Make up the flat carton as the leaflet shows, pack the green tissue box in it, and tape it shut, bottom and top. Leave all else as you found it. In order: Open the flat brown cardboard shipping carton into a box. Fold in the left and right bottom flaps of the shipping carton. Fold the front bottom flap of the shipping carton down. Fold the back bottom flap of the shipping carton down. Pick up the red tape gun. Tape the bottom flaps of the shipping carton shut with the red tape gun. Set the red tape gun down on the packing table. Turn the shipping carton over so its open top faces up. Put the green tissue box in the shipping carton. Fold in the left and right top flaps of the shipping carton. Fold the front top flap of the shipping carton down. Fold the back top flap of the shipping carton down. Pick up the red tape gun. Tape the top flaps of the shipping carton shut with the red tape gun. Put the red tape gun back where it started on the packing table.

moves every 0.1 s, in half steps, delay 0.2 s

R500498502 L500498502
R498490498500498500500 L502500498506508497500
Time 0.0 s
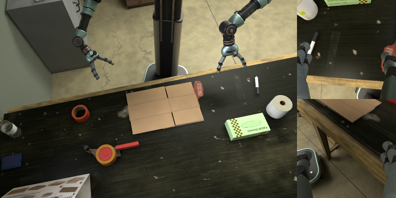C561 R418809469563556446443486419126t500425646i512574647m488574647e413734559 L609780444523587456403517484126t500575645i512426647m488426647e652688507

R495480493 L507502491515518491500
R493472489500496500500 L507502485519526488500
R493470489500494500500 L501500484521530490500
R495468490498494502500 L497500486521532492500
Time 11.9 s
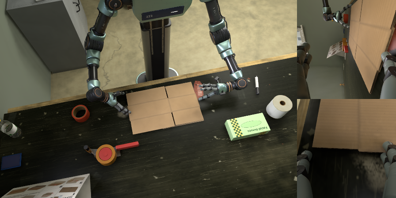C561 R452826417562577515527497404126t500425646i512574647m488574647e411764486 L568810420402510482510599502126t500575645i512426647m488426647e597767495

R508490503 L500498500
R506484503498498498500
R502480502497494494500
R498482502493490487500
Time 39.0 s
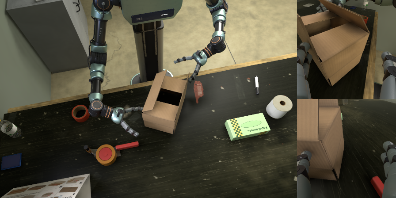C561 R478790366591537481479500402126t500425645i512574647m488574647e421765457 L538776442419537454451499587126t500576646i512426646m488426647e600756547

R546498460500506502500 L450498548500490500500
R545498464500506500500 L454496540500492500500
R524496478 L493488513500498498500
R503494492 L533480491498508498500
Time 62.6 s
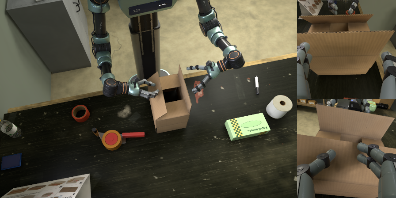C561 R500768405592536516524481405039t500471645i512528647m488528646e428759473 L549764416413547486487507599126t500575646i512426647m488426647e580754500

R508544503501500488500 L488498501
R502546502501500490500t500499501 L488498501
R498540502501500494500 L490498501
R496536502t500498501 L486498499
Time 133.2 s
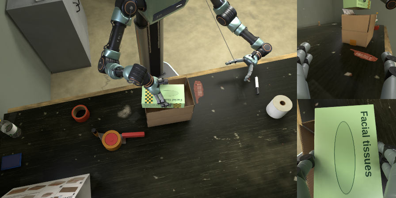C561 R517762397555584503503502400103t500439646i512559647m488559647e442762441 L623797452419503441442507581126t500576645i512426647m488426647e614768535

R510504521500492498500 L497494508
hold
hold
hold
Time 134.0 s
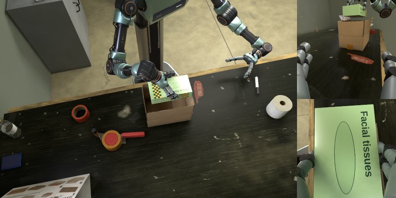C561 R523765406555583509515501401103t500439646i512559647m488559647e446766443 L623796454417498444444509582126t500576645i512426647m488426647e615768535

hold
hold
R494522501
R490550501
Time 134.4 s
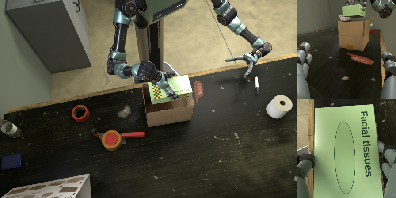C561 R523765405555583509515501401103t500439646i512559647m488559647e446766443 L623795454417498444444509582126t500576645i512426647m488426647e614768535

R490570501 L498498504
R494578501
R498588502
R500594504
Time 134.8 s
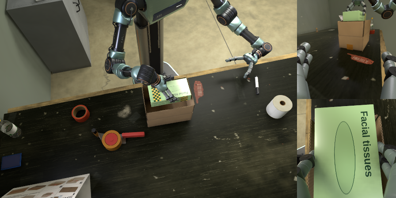C561 R522776405555583509515501401103t500439646i512559647m488559647e442770450 L623795454417498444444509582126t500576645i512426647m488426647e614768535

R500594504
R498586502
R498578502
R498574502
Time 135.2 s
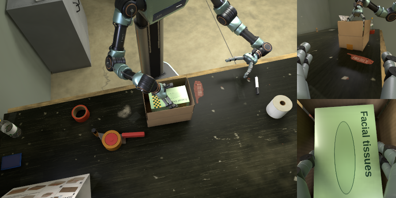C561 R522796405556583510515501401103t500439646i512559647m488559647e443776459 L623796454417498444444509582126t500576645i512426647m488426647e614768535

R498562502
R498552502
R500538502
R498528502
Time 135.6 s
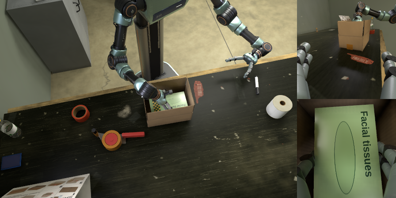C561 R522811405555583510515501401103t500439646i512559647m488559647e445779464 L623795454417498444444509582126t500576645i512426647m488426647e614768535

R498512502
hold
hold
R500498502t500516501i500487501m500487501
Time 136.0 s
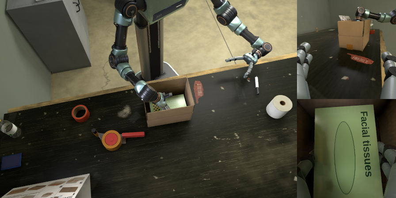C561 R522817405555583509515501401103t500439646i512559647m488559647e446780465 L623795454417498444444509582126t500576645i512426647m488426647e614768535

Rt500505501i500496501m500496501
Rt500499500i500501500m500501500
Rt500498500i500502500m500502500
Rt500497500i500503500m500503500
Rt500497500i500504500m500504500
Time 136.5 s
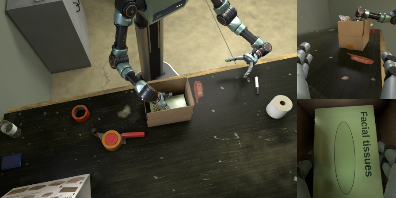C561 R522817405555583509515501401108t500436646i512561647m488561647e446780465 L623795454417498444444509582126t500576645i512426647m488426647e614768535

Rt500494501i500510500m500510500
Rt500493500i500508500m500508500
hold
hold
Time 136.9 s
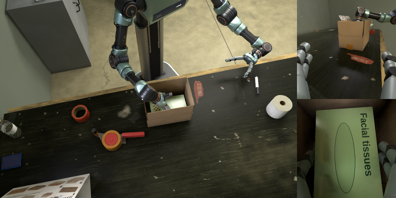C561 R522817405555583509515501401124t500430646i512570647m488571647e446780465 L623795454417498444444509582126t500576645i512426647m488426647e614768535

hold
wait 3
R498496502
R498480502
R500462502
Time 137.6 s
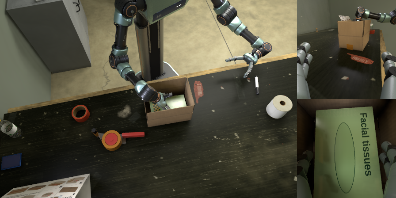C561 R522817405555583509515501401126t500427645i512571647m488572647e446780465 L623795454417498444444509582126t500576645i512426647m488426647e614768535

R500448502
R498442502
R498432502
R500424504
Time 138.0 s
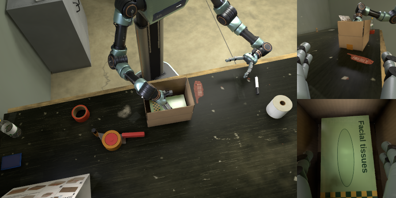C561 R522807405555583509515501401126t500427645i512571647m488572647e444778462 L623795454417498444444509582126t500576645i512426647m488426647e614768535

R496424522
R492430539
R493452534500500500500
R497474508
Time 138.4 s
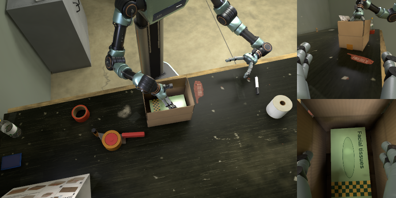C561 R521792409555583509515501401126t500428646i512571647m488572647e440774458 L623796454417498444444509582126t500576645i512426647m488426647e614768535

R506490460
R513496427
R511494441
R504484478
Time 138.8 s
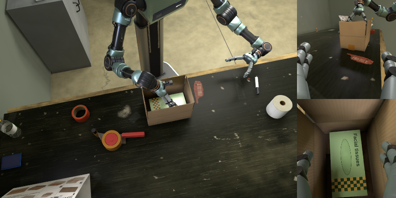C561 R522789403555583509515501401126t500428646i512571647m488570647e444773454 L623795455417498444444509582126t500576645i512426647m488426647e614768535

R495450516
R491418537500500498500
R496418544507500493500
R500442544517498487500
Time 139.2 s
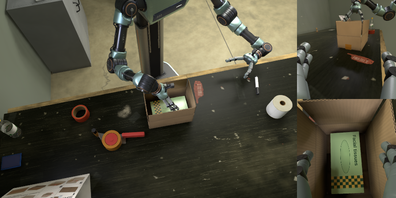C561 R522779403556583509515501401126t500428646i512571647m488571647e443770450 L623795454417498444444509582126t500576645i512426647m488426647e614768535

R486478543524496482500
R466510545528496478500 L498498500500500498500
R451524552528502476500 L496496502505496486500
R448526560528508474500 L496494504510490475500
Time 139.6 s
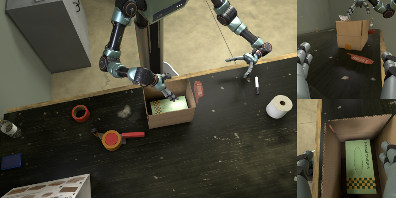C561 R520774412564573522518514403126t500428646i512571647m488571647e430763450 L623796454417498444444509582126t500576645i512426647m488426647e614768535

R469510576528512476500 L497492506513488469500
R496494584528512480500 L499492506513488467500
R509490559519508490500 L502496502515488467500
R506494523508502497500 L502496500515486467500
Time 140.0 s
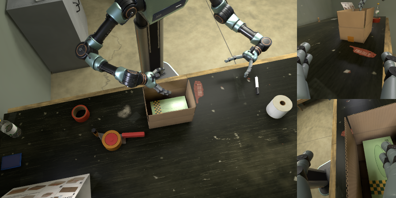C561 R514776427577557530514531406126t500428646i512571647m488571647e405742456 L622795455424520439440514579126t500576645i512426647m488426647e612773546

L498496500515486467500
L496494502513488467500
L496494504513488467500
L496494504513488469500
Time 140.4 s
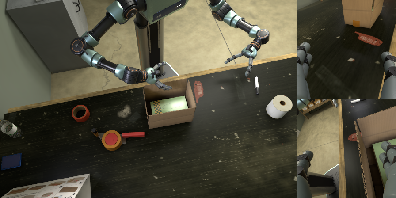C561 R515775430578554531514534407126t500428646i512571647m488571647e404739456 L623795454438544436437521575126t500576645i512426647m488426647e610776554

L498496502510492481500
hold
R500500502
hold
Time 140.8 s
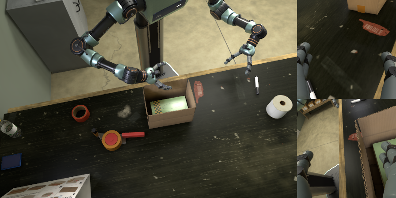C561 R515775430578554531514534407126t500428646i512571647m488571647e404739456 L623795454449557436436525573126t500576645i512426647m488426647e609777556

L500496504
R498488504e500492500 L500488504e500490500
R498472504e500476500 L500474502e500476498
R498458502e500464500 L500460502e500462498
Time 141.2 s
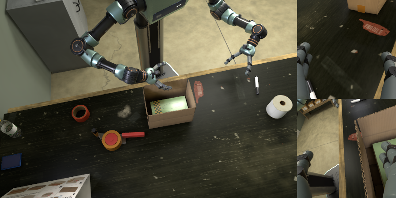C561 R515775430578554531514534407126t500428646i512571647m488571647e404739456 L623794454449557436436525573126t500576645i512426647m488426647e609776557

R498456502e502462502 L500456502e500458498
R498460502e502466502 L500460502e498460498
R500474504e502480504 L500474502e498474498
hold
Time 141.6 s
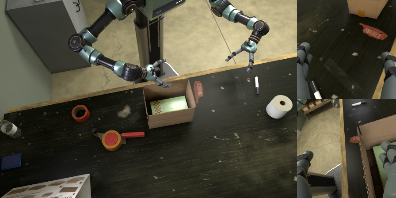C561 R515766430578554531514534407126t500428646i512571647m488571647e404730456 L623786454449557436436525573126t500576645i512426647m488426647e609768556

hold
hold
hold
hold
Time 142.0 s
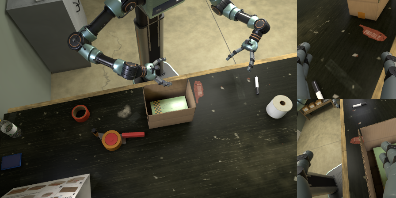C561 R515765430578554531514534407126t500428646i512571647m488571647e404730456 L623785454449557436436525573126t500576645i512426647m488426647e609767556

B501498496
B504492483
B508483466
L494498497500500498500 B512474450
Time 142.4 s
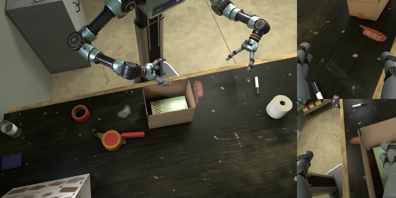C561 R513765429578555530512534407126t500428646i512571647m488571647e401729457 L621785452447556436438525574126t500576645i512426647m488426647e608767553

L491498493 B514468439
B515465433
R494498501500500498500 B515466435
B513470442
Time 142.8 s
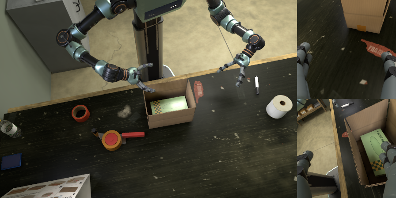C561 R486765418582554516496534406126t500428646i512571647m488571647e381730465 L596785422438557446451525584126t500576645i512426647m488426647e601767525

B510477454
B506485470
R505496509 B503494487
hold
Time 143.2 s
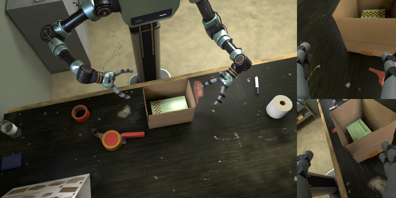C561 R461765413584554505484534407126t500428646i512571647m488571647e364729474 L571785402431557455463526589126t500576645i512426647m488426647e591767503

hold
hold
hold
hold
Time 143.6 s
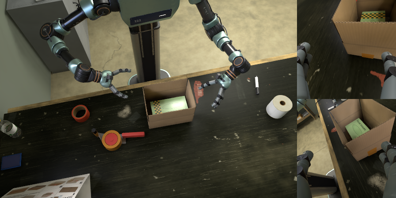C561 R462765413584554504483534407126t500428646i512571647m488571647e364729474 L572785402431557456464526590126t500576645i512426647m488426647e591767503

hold
hold
hold
R508534505t500505500i500496500m500496500 L496504502
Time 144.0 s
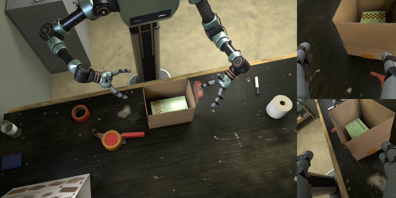C561 R461765413584554504483534407126t500428646i512571647m488571647e364729474 L571785401431557456464526590126t500576645i512426647m488426647e591767503

R516572505498500500500t500509500i500495500m500495500 L490508501
R524592506t500508502i500495501m500495501 L484510501
R527586508500500502500t500500499i500499500m500499500 L486508501
R521554510t500501499i500497499m500497499 L492506501
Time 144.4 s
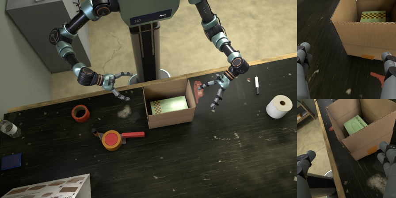C561 R464778413585553504483533407114t500435646i512566647m488566647e374749480 L569786401431557456464526590126t500576645i512426647m488426647e589768503

R510520505
Rt500503499i500497499m500497499
Rt500505502i500496501m500496501
Rt500518502i500486502m500486502
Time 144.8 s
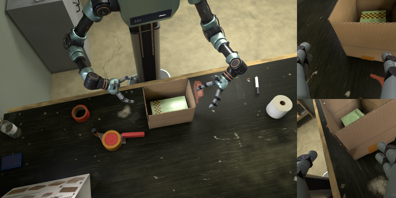C561 R467785414584554504483534407110t500436645i512563646m488563646e382757483 L568788401431557456464526590126t500576645i512426647m488426647e588768503

Rt500501501i500497501m500497501
Rt500509501i500491501m500491501
Rt500491498i500506498m500506498 L502498502
hold
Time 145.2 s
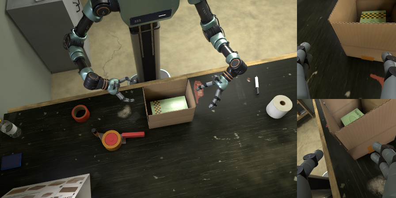C561 R467785414584554504483533407094t500444647i512555648m488556648e382757483 L568787401431557456464526590126t500576645i512426647m488426647e588768503

Ri500507499
Rm500503500
Ri500501500
R516498501500498500500 L488498497
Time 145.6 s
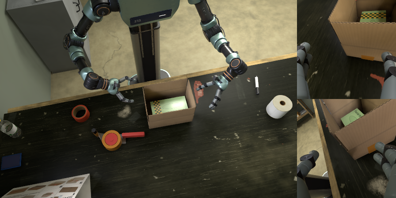C561 R467785414584554504483533407105t500438645i512561647m488560646e382757483 L568787401431557456464526590126t500576645i512426647m488426647e588768503

R546498500 L463498489500498500500
R570498500500498500500 L445498483
R576496501 L449498485
R568494502 L461498490500498502500
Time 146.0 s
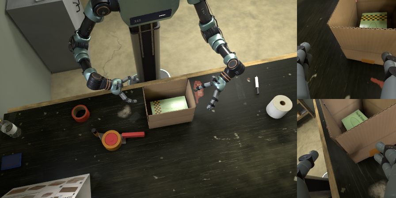C561 R475785414584554505484534407106t500438645i512561647m488561647e393766482 L562788399431557455463525589126t500576645i512426647m488426647e582770500

R550494504 L468500495
R539496510500498500500 L468502499500498502500t500499501
R535498509 L468506499498496502500
R535502509502498498500i500493502 L468512497497492506500t500498501
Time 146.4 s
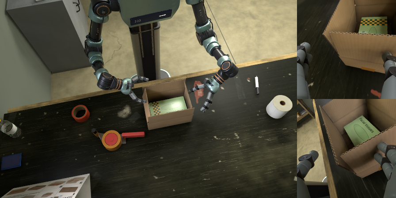C561 R487785414584555505484534407109t500438645i512566645m488561647e410774483 L555788397431557455462525589126t500577645i512426647m488426647e576772499

R537508507506498497500 L470520497497490508500t500497501
R536512505510496495500m500496501 L476524500497490508500
R534518503515494493500i500499500 L480528500495490508500t500496501
R530524501517494493500i500501499m500493501 L482532500495488508500
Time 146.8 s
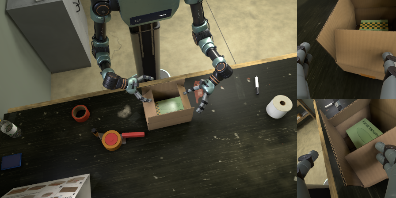C561 R494786415584553508485537408108t500438645i512560647m488565646e421777483 L550791397431553451458525587126t500576645i512426647m488426647e571774501

R522530500519494494500m500493501 L486534501495488508500
R516534499519494494500m500493501 L492534501495488506500
R506538499519494494500i500501500 L496536504495490506500t500497502
R501532490518494496500m500497501 L498532504496492504500
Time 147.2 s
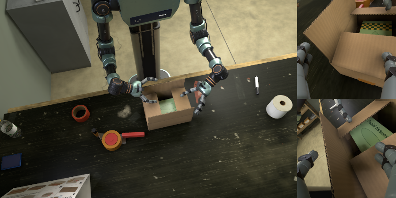C561 R499791415586548517490548413106t500438645i512560646m488560646e428778481 L547797397431549446451524584126t500576645i512426647m488426647e568776505

R500516478518492500500m500499501 L500518502496494502500t500497501
R503504468514492501500m500501501 L500508500
R503504464506498497500m500504500
R503506464497504494500m500507499 Lt500499501
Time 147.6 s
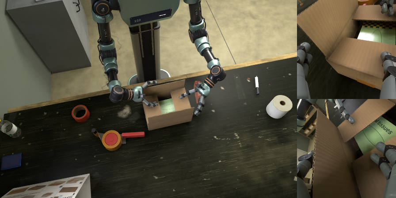C561 R500795412585545526495558419103t500438645i512561646m488553648e431776473 L547800397432546443448523582126t500574646i512426647m488426647e567776507

R501508466493506493500m500509499
R501512466491506491500t500502501m500510499
R501516464487506491500t500504501m500511498 Lt500499500
R499520464481504490500t500505502m500511498
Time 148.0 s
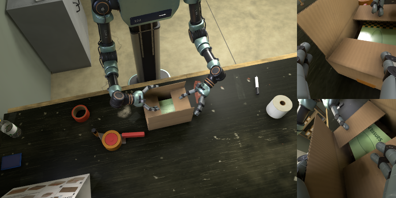C561 R501795405588542522495555417107t500435644i512561646m488555648e432775469 L547801397432546443447524582126t500574646i512426647m488426647e567776507

R499524468475504488500t500507502m500510498 Lt500500499
R497528470467506487500m500509498
R496530476463508487500t500510502 Lt500501500
R495526484467508487500t500509502 L504498498
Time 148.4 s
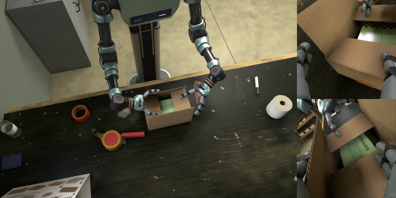C561 R502797397591539514496541409109t500435645i512561646m488561647e432775466 L547801397432546443447523582126t500575645i512426647m488426647e567776507

R495516491479506492500 L509488493
R492512495486506497500t500508501 L517482486t500499500
R494508497490506499500t500507501 L524482478
R494508497490504501500m500503499 L528484474
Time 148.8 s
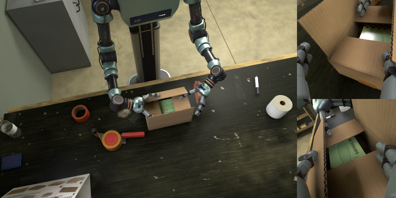C561 R502799395594535505495527404107t500438646i512561646m488563646e431776469 L548798395432546443447524582126t500576645i512426647m488426647e568776505

R492508497490504501500 L531482471
R492506497486506501500 L530484475t500501500
R490504497474510502500m500502499 L523488486
R488504499464512503500 L516490495
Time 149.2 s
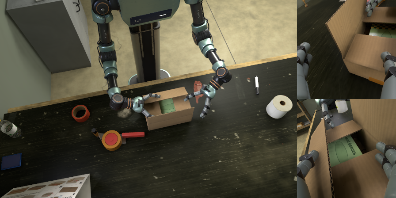C561 R502799394594535500493520402106t500439646i512561646m488563646e430776472 L555796390432546443448524582126t500574645i512426647m488426647e573773500

R488504501462514503500t500505501 L514492501
R488508503462514503500m500499500 L514492499
R490514503462512503500t500503500m500497501 L512492499
R492518501464508503500 L512492499
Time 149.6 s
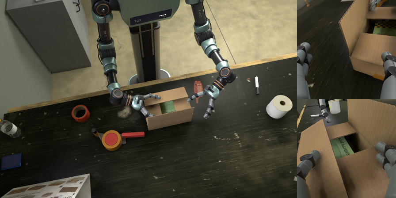C561 R501799394593533483484496401105t500441646i512561646m488564646e428778481 L558794389432546443447524582126t500575645i512426647m488426647e576772499

R492516501474504504500t500501500 L514494499
R494512501484502505500 L514494497
Rt500501500m500499500 L512494497
R494514499492500503500 L510496497
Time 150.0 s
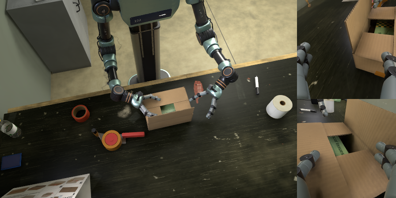C561 R500799394592530475480480404104t500441646i512561646m488561646e428778486 L561793389432546442447524581126t500575645i512426647m488426647e578771498

Rt500499500
L500498500
Rt500499500
R494516499t500499500
